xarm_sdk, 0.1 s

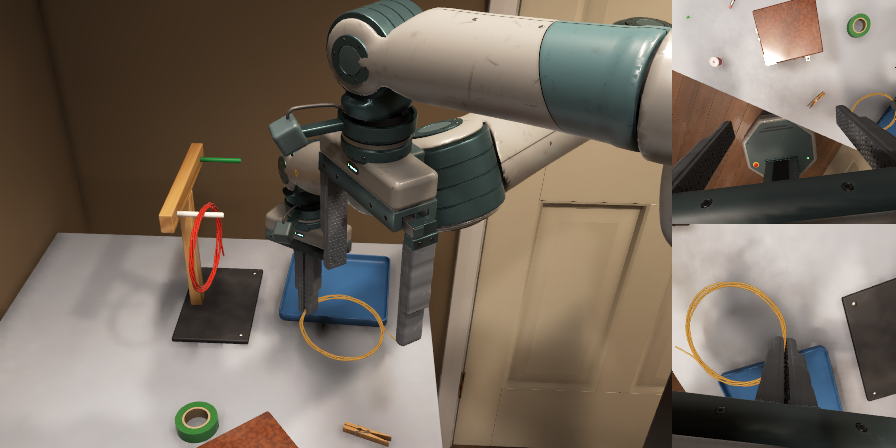R 488 -441 78, 1 0 -100, 47 -88 1, 2. L 590 -118 374, 0 0 -100, 0 -100 0, 128. Camera 917 354 840, -43 -71 -56, -86 51 1
right.set_servo_cartesian([487.9, -440.7, 78.3, 179.6, -0.3, 28.3])
right.set_gripper_position(15)
left.set_servo_cartesian([590.3, -118.3, 373.9, -179.9, 0.1, 0.0])
left.set_gripper_position(850)

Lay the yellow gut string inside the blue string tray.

right.set_servo_cartesian([460.2, -479.9, 94.4, 179.7, -0.3, 18.8])
right.set_gripper_position(0)
left.set_servo_cartesian([590.6, -118.2, 373.6, -180.0, 0.1, 0.0])
